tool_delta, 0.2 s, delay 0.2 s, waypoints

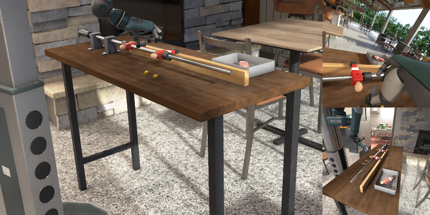R -57 334 1596, 25 91 32, 97 -22 -12, 19, tips 17 22 107, 17 69 108, 6 44 74. Base. Camera 442, -2 34 94, 100 6 0

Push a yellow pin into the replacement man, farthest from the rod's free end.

R480478502496526539499t500501500i499499500m500499500 B500500500
